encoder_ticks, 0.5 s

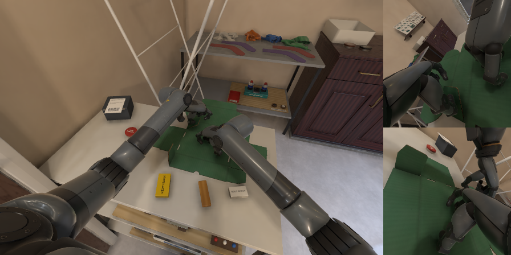R joints 40 13 -46 83 39 -61 -1, 589 90 806, 1 2 -100, 56 83 2, 43, tips 16 3 110, 27 82 113, 6 44 75, -13 40 66. L joints 36 22 -15 76 49 -62 -35, 711 166 837, 20 -2 -98, -64 76 -15, 24, tips 21 -19 107, 27 -75 109, 6 -44 75, -13 -40 67. Torso joints 625. Base. Head 17 45. Camera 124 23 1383, 68 21 -70, 29 -96 0
2506,2195,1520,2997,2490,1349,2040,43,16,3,110,27,82,113,6,44,75,-13,40,66,2457,2304,1875,2909,2606,1344,1648,24,21,-19,107,27,-75,109,6,-44,75,-13,-40,67,625,0,0,2048,2243,2558

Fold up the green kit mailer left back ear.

2508,2188,1511,2974,2489,1355,2036,47,16,3,111,28,90,115,6,44,75,-13,40,67,2457,2287,1863,2872,2603,1378,1632,26,17,-17,109,27,-75,109,6,-44,75,-13,-40,66,625,0,0,2049,2243,2558
